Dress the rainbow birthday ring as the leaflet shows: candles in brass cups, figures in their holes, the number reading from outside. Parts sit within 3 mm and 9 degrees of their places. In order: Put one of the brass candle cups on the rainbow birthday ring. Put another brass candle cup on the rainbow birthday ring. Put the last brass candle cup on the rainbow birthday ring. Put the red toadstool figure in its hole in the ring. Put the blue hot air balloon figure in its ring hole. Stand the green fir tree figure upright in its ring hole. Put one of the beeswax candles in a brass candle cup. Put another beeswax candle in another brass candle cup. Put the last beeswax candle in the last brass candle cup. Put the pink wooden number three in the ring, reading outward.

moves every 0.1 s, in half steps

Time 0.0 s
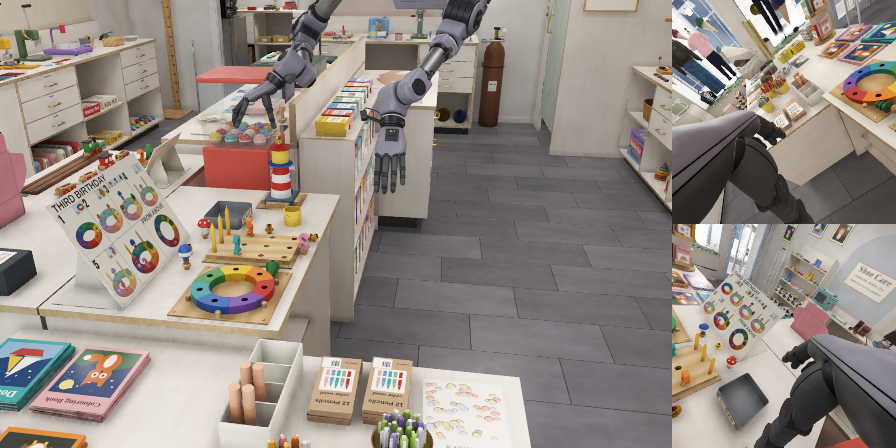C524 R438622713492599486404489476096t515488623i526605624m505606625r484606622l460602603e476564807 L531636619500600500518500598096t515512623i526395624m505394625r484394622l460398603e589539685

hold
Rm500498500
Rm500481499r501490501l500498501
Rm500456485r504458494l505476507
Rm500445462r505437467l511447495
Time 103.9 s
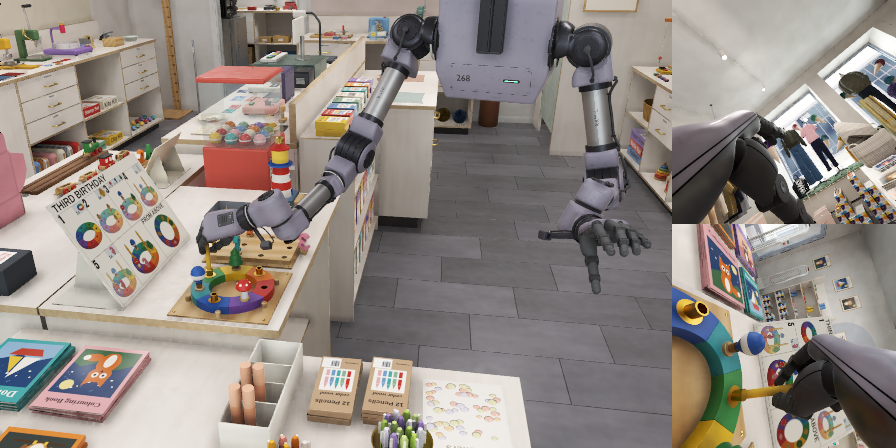C524 R418672594456576549412475460000t515537625i521559626m505544570r489541562l473539556e513623640 L618629482491545411503589545096t515512623i526395624m505394625r484394622l460398603e671635605

R500512500
hold
hold
hold
hold
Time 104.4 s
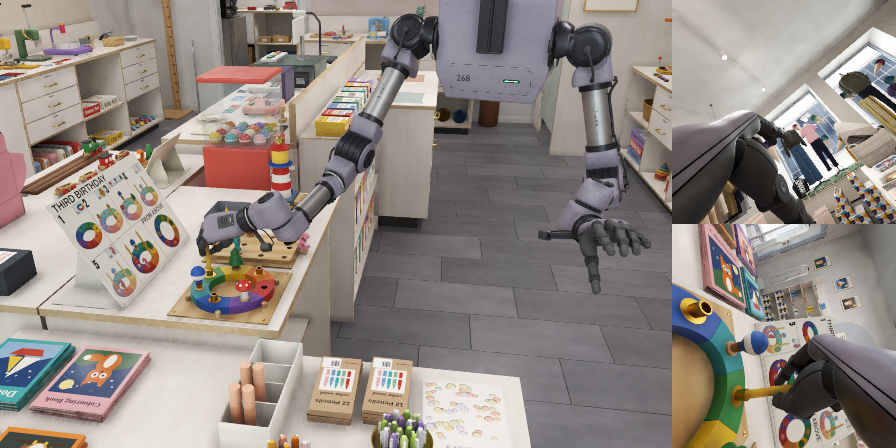C524 R418673594456576549412475460000t515537625i521559626m505544570r489541562l473539556e513623639 L618629482491545411503589545096t515512623i526395624m505394625r484394622l460398603e671635605

R500506500
R500512500
R500516500
R500514500t502503499i500496499m500500499r500500499
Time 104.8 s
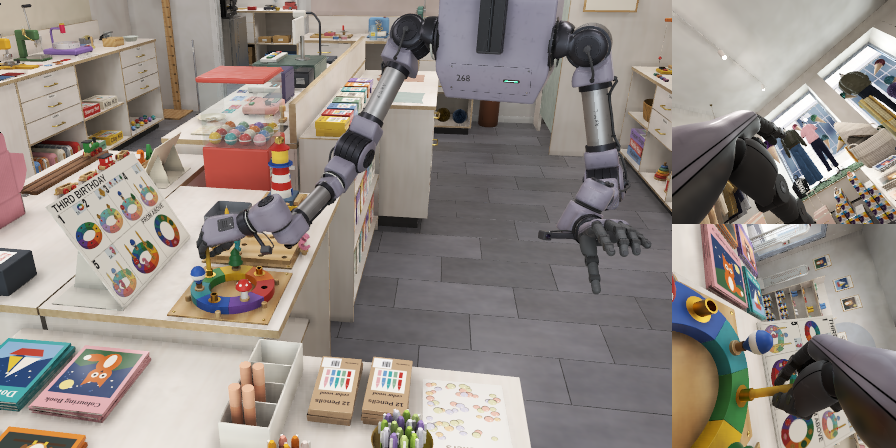C524 R418675593456576549412475460000t514537625i521559626m505544570r489541562l473539556e513622638 L618629482491545411503589545096t515512623i526395624m505394625r484394622l460398603e671635605

Rt501501500i500499500m500500499r500500499
R502504501t500499500i500501500m500500501r500500501
Rm500500501r500500501
Rt500499500i500501500
Rt500499500i500501500
Rt500497500i500503500
Rt500493500i500506500m500500501r500499501l500500501
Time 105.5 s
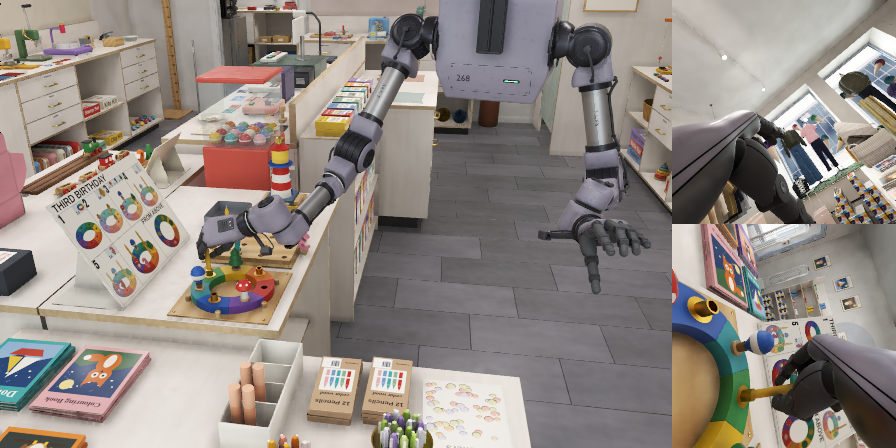C524 R418675593456576549412475460003t514534625i522561626m505544570r489541562l473539556e513622638 L618629482491545411503589545096t515512623i526395624m505394625r484394622l460398603e671635605

Rt501493500m500500502r500500502l500499502
Rm500500503r500499504l500499503
Ri500500499
Rm500500502r500499503
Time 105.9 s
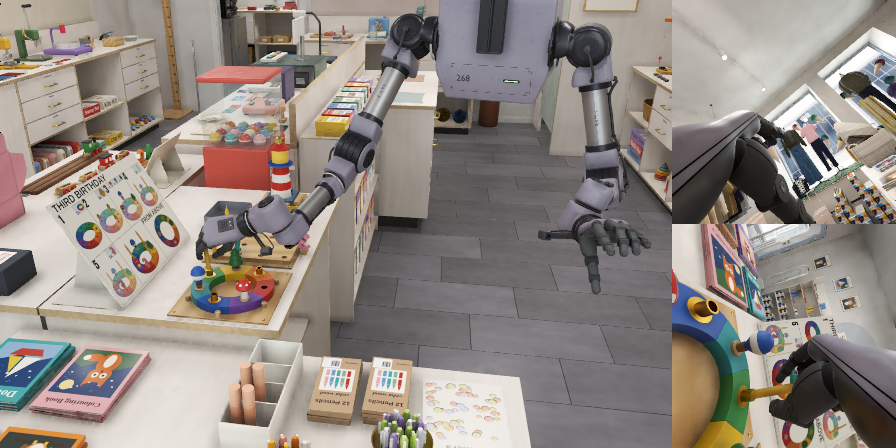C524 R418675593456576549412475460012t515528625i522566626m505543573r489540566l473538559e513622638 L618629482491545411503589545096t515512623i526395624m505394625r484394622l460398603e671635605

Rr500500502
hold
Rr500500501
hold
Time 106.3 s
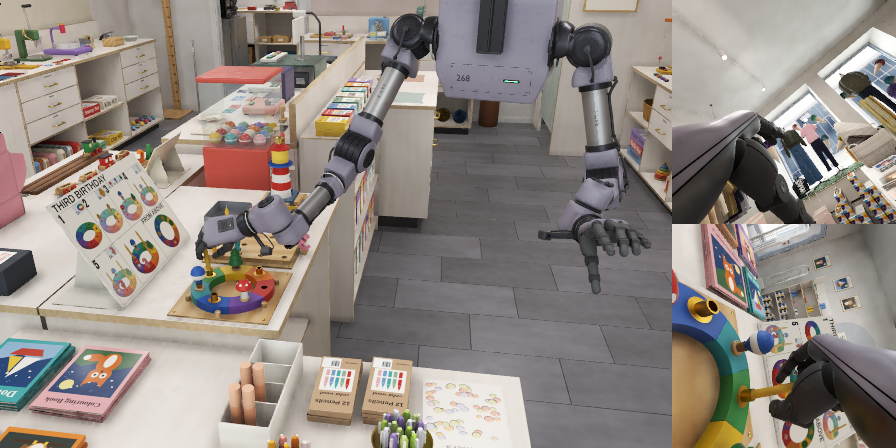C524 R418675593456576549412475460012t515528625i522565625m505543574r489540568l473538559e513622638 L618629482491545411503589545096t515512623i526395624m505394625r484394622l460398603e671635605

Rr500499500
Rr500499499
Rr500500499
Rr500500499
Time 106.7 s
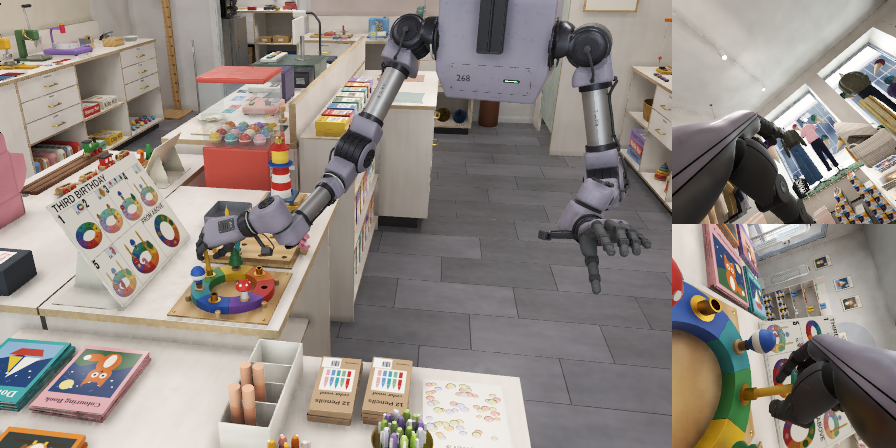C524 R419676594456576549412475460012t515528625i522565625m505543574r489540567l473538559e513622638 L618629482491545411503589545096t515512623i526395624m505394625r484394622l460398603e671635605

hold
hold
R497498501
hold
hold
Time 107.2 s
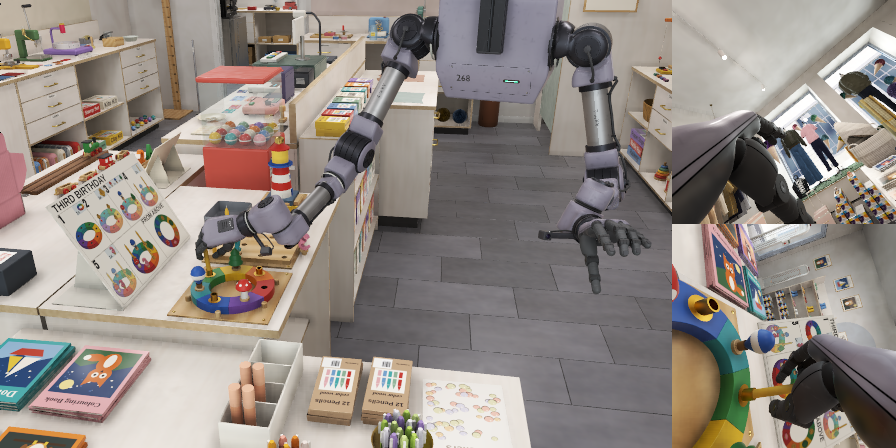C524 R418676594456576549412475460012t515528625i522565625m505543574r489540567l473538559e513622638 L618629482491545411503589545096t515512623i526395624m505394625r484394622l460398603e671635605

hold
R508488493t500499499i500501500
R515474483
R527462478t500499500
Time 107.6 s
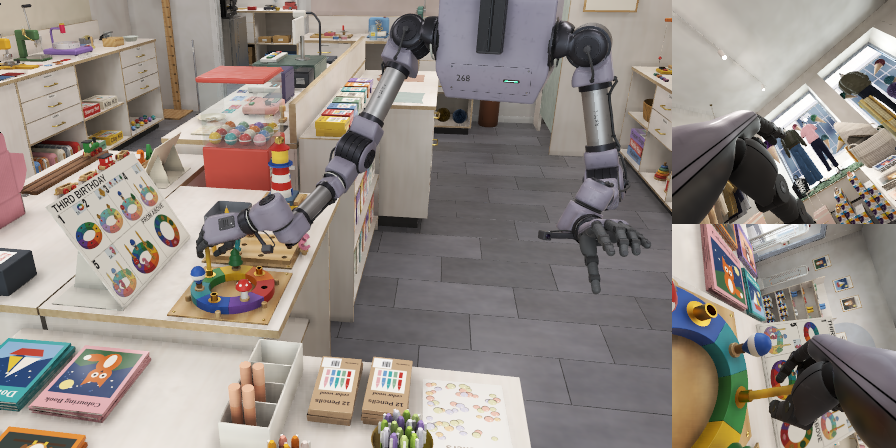C524 R420673592456576549412475460013t515527624i522566625m505543574r489540567l473538559e514623638 L618629482491545411503589545096t515512623i526395624m505394625r484394622l460398603e671635605

R538454484496504498500
R554456512488510494500
R569462545480516492500
R573470572480518492500
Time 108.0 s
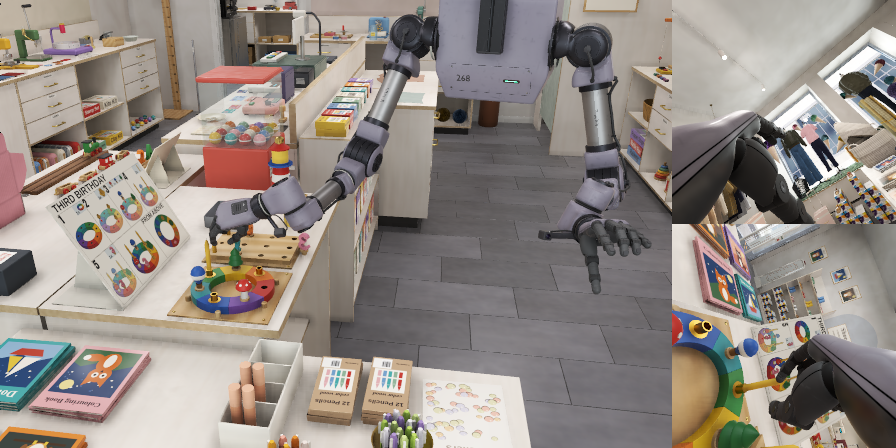C524 R431664594462581544409475467014t515526624i522566625m505543574r489540567l473538559e520629646 L618629482490545411503589545096t515512623i526395624m505394625r484394622l460398603e671635605

R570476583480516490500
R559480591484514492500
R548486599490512493500
R534492608
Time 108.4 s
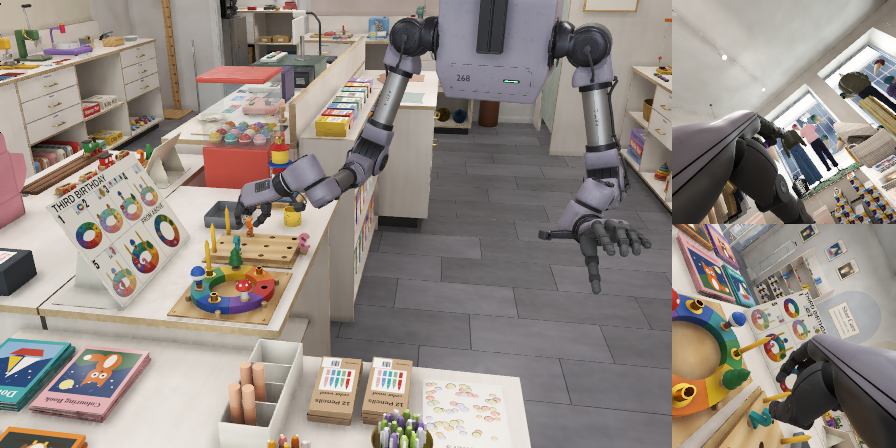C524 R444660612470588537405477479014t515526625i522566625m505543574r489540566l473538559e526634667 L618629482490545411503589545096t515512623i526395624m505394625r484394622l460398603e671635605

R517498610500502496500
R493504609505496498500
R473510605513492500500
R451516594519486503500
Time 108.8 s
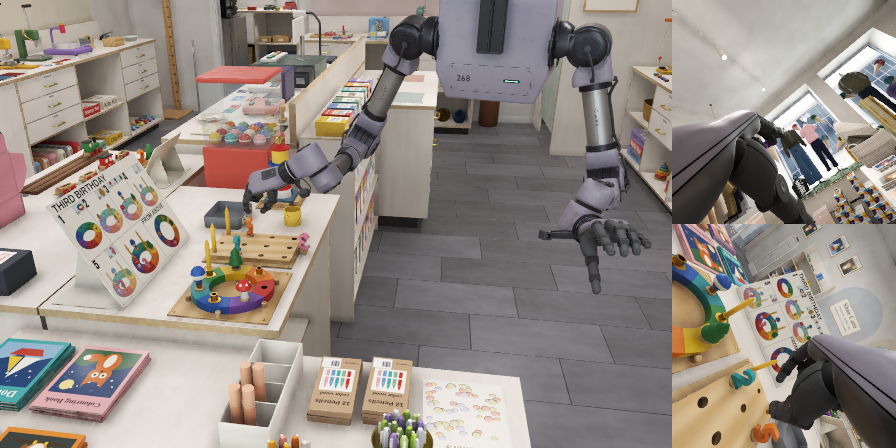C524 R444661635470587540405478476014t515526625i522566625m505543574r489540566l473538559e520628694 L618629483490545411503589545096t515512623i526395624m505394625r484394622l460398603e671635605

R435520581521484504500
R429520567521482507500
R431520555521484507500
R446516540516486504500
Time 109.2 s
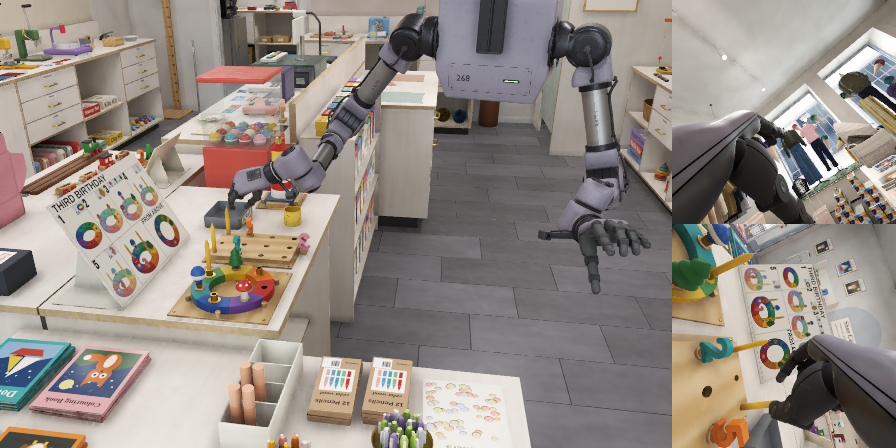C524 R430665650462579548410480462014t515526625i522566625m505543574r489540566l473538559e510617707 L618629482490545411503589545096t515512623i526395624m505394625r484394622l460398603e671635605

R462510525510490503500
R479504514505494503500
hold
hold
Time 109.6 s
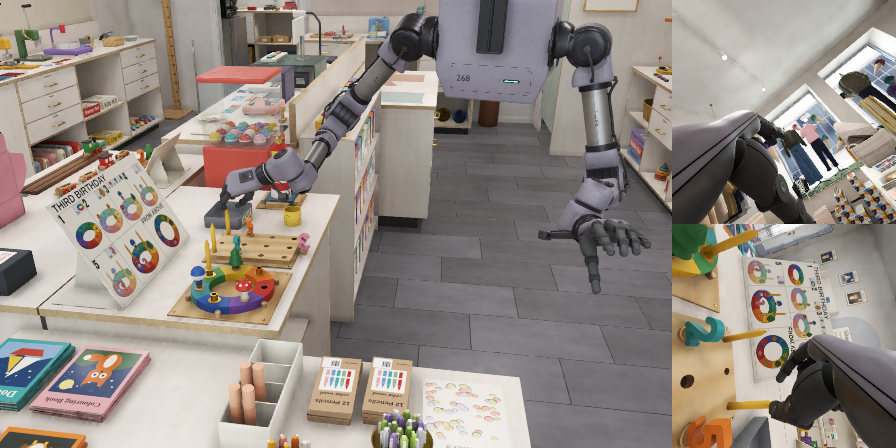C524 R425666654459576550412481456014t515526625i522566625m505543574r489540566l473538559e508614709 L618629482491545411503589545096t515512623i526395624m505394625r484394622l460398603e671635605

hold
R495512506
R490524515
R487532520
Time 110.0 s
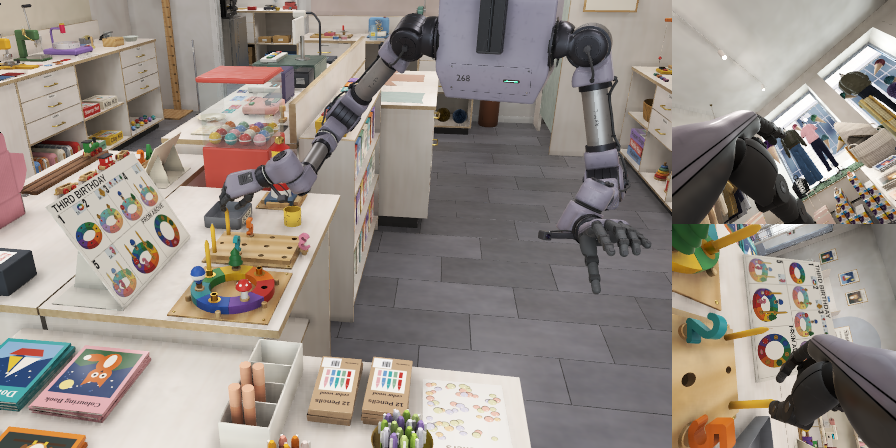C524 R424668655459576550412481457014t515526625i522566625m505543574r489540566l473538559e508614708 L618629482491545411503589545096t515512623i526395624m505394625r484394622l460398603e671635605

R485532521
R485530519
R486528518t500502500i500499500
R489526517t500503500
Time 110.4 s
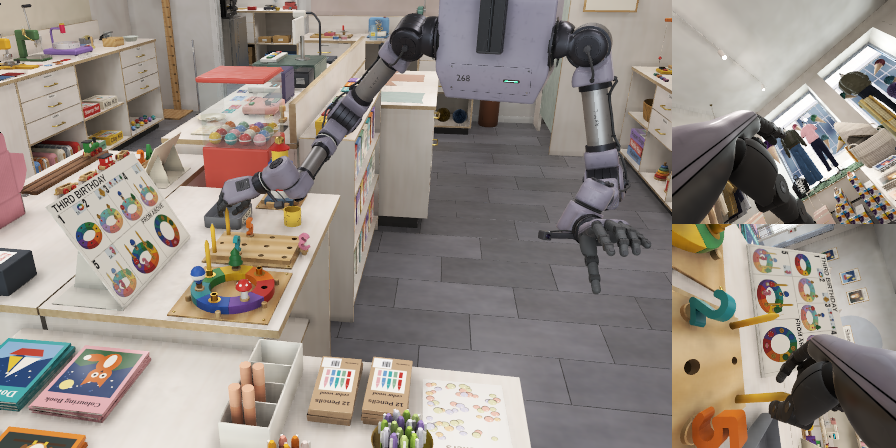C524 R421674659459576550412481457013t515527625i522566625m505543574r489540566l473538559e509615708 L618629482491545411503589545096t515512623i526395624m505394625r484394622l460398603e671635605

R490522515t500508499i499494499m500500498r500501498l500500499
Rt500501500i500501500m500500501r500501500l500500501
R498502504t500498500i500500501m500500501l500500501
R500500500i500502501m500500501r500500501
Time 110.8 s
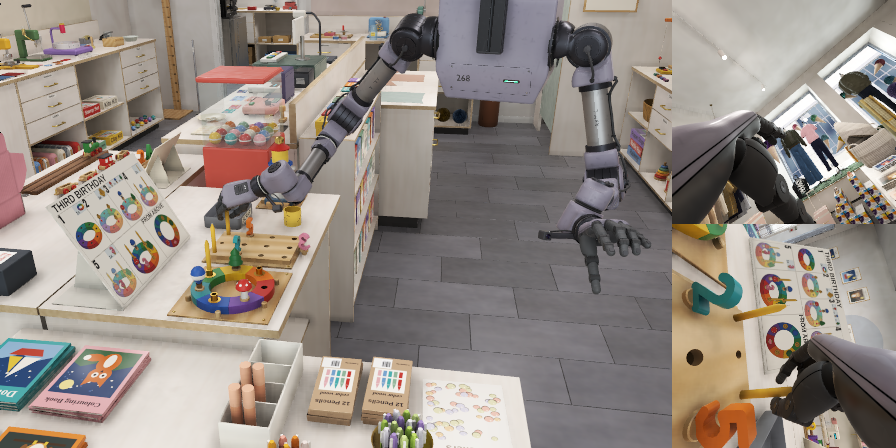C524 R420677661458576550412481456009t515530624i522565625m505543574r489540566l473538560e509616707 L618629482491545411503589545096t515512623i526395624m505394625r484394622l460398603e671635605

hold
hold
R497500501t500501500i500498500
Rt500504499i499495499m500500498r500500498l500500499
Rt500502500i500498500m500500499r500499500l500500499
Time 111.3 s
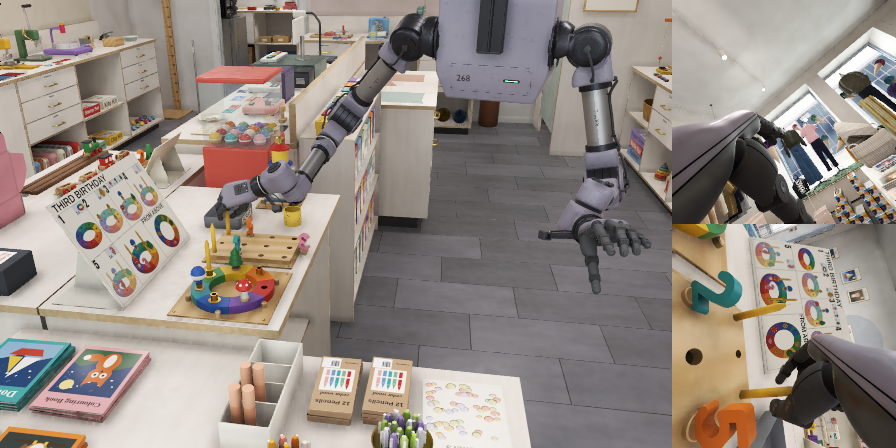C524 R419677662458576550412481456009t515529624i522563626m505544574r489540566l473538560e509616707 L618629482491545411503589545096t515512623i526395624m505394625r484394622l460398603e671635605

Rt500504500i500496500m500500501l500499500
Ri500496500m500500501r500500501l500500501
Rt500504500i500494500
Rt500504500i500495500
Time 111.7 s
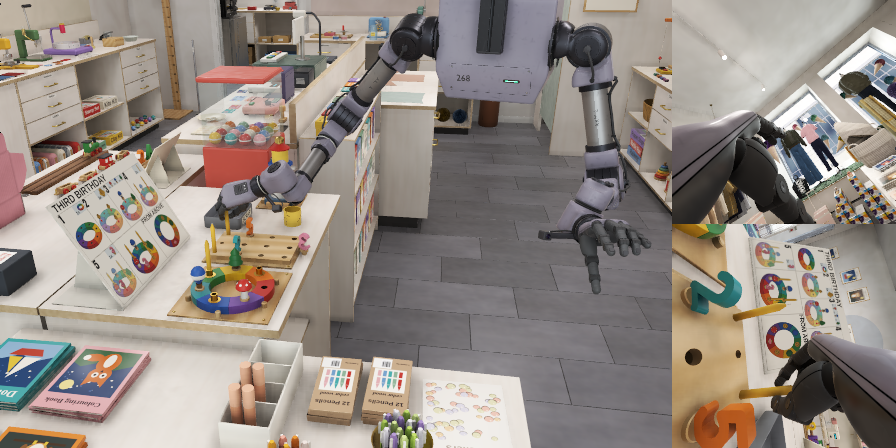C524 R419677662458576550412481456003t515533624i521558626m505543574r489540566l473537560e509616707 L618629482491545411503589545096t515512623i526395624m505394625r484394622l460398603e671635605

Rt500504500i500494500
R499500502t501503499i500496498m500500499r500500499l500500499
R499498502m500500497r500500497l500500498
R500486500l500500497
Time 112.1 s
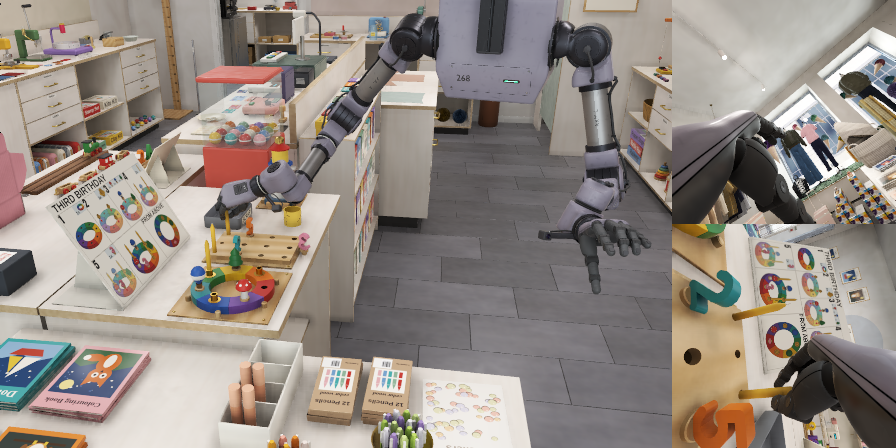C524 R419677662458576550412481456001t515534624i521556626m505544573r489540565l473538559e509615708 L618629482491545411503589545096t515512623i526395624m505394625r484394622l460398603e671635605

R501472498498502499500m500500497r500500497
R503458495
R506448488495502497500m500500498r500501498l500501499
R520440465487502495500
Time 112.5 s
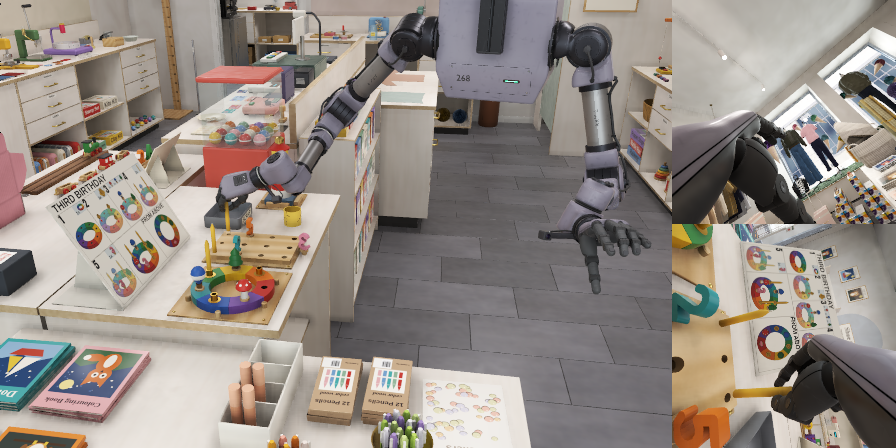C524 R420669660460577549411480458001t515534624i521556625m505544570r489540562l473538557e505610712 L618629482491545411503589545096t515512623i526395624m505394625r484394622l460398603e671635605

R531438444480504492500
R538436427476506490500
R536440422477506488500
R533446414479504489500
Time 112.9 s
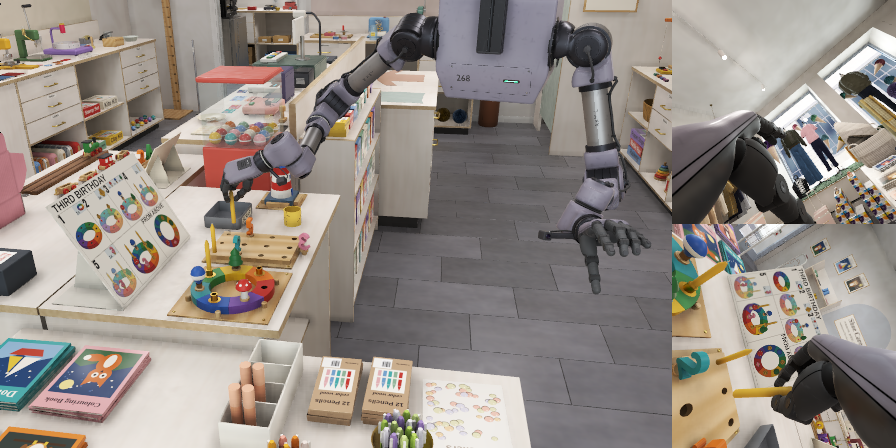C524 R427656646466587537409480464001t515534624i521556625m505544569r489541561l473539556e500605711 L618629482491545411503589545096t515512623i526395624m505394625r484394622l460398603e671635605

R532454408482500491500
R526466401486496493500
R519478397491494495500
R513488396494492499500
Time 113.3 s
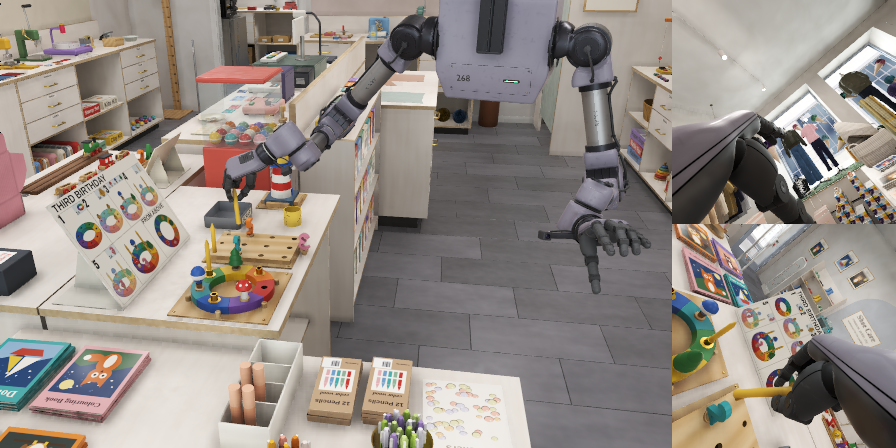C524 R432649625470592527408481465001t515534624i521556625m505544569r489541561l473539556e504618695 L618629483491545411503589545096t515512623i526395624m505394625r484394622l460398603e670635605

R510496393497490501500
R507500391500488500500
R506502388502486501500
R502506391504484505500
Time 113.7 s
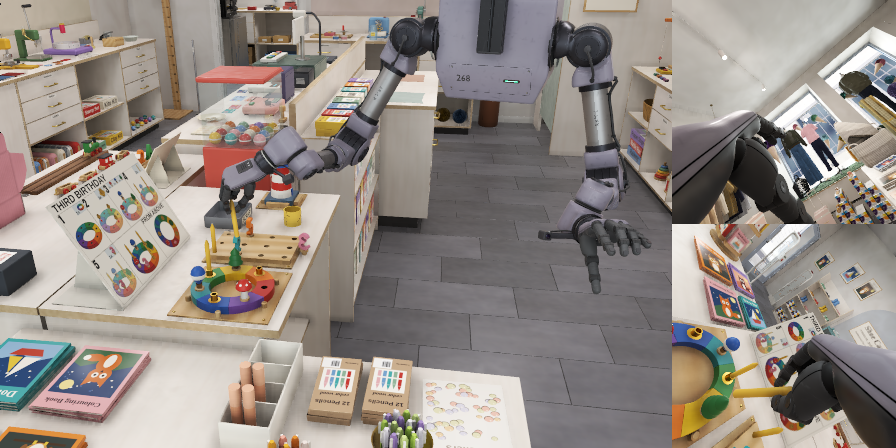C524 R434649602469592524412481457001t515534624i521556625m505544569r489541561l473539556e513628669 L618629482491545411503589545096t515512623i526395624m505394625r484394622l460398603e670635605

R498514391509482509500
R491520392514480512500
R485526393517478515500
R480530404519476516500
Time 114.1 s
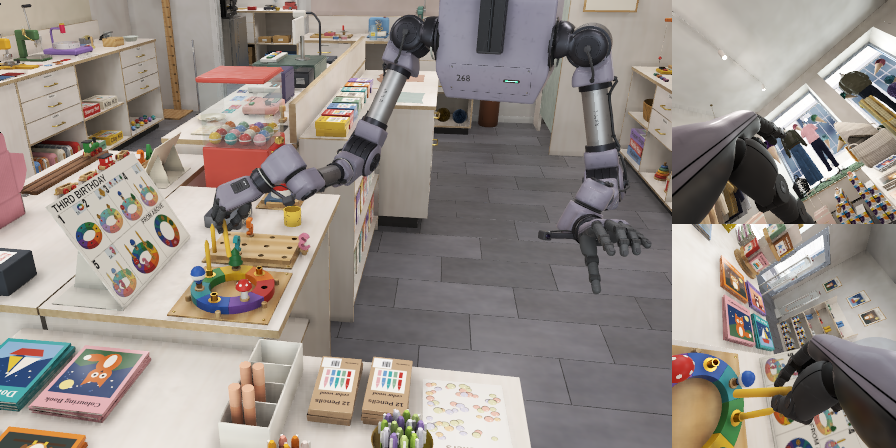C524 R431652579458587527420480443001t515534624i521556625m505544569r489541561l473539556e518627645 L618629482491545411503589545096t515512623i526395624m505394625r484394622l460398603e670635605

R480536417520476517500
R479542431519480516500
R483548446515484515500
R489548469509488509500
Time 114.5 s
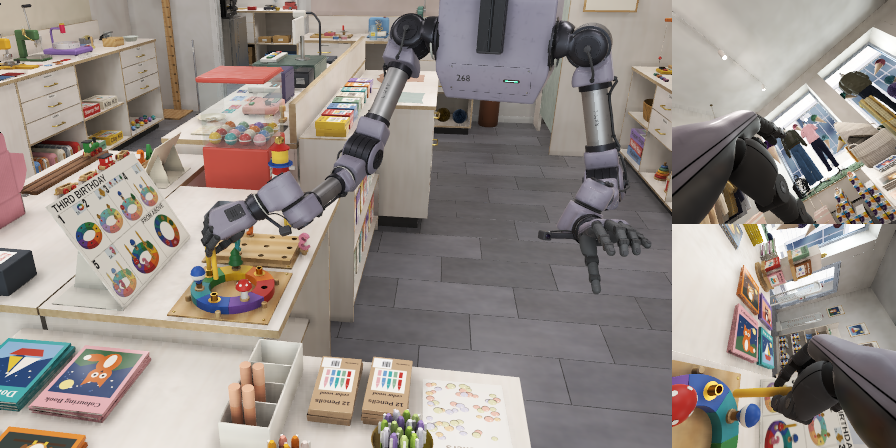C524 R427660564445577532431481430001t515534624i521556625m505544569r489541561l473539556e518621630 L618629482491545411503589545096t515512623i526395624m505394625r484394622l460398603e670635605

R496542491
R496528503
hold
hold
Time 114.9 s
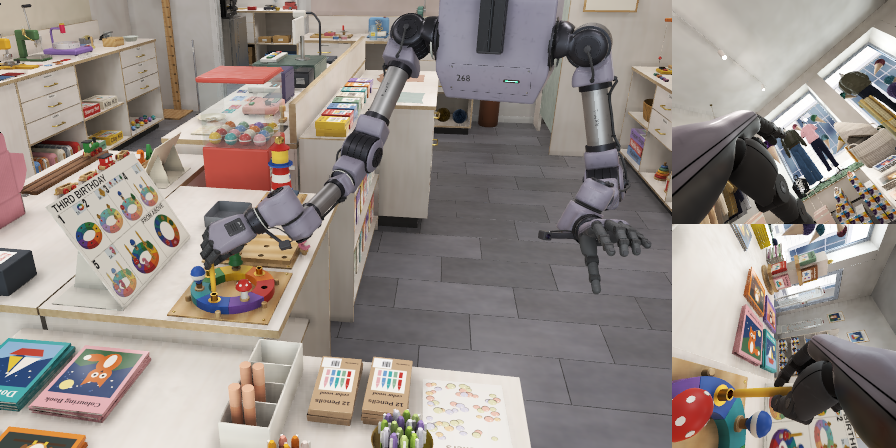C524 R426665562443576532434481428001t515534624i521556625m505544569r489541561l473539556e518619628 L618629482491545411503589545096t515512623i526395624m505394625r484394622l460398603e671635605

R499500502
hold
hold
R500502500502500501500t500503499i500498500l500500499
R501506498504500502500
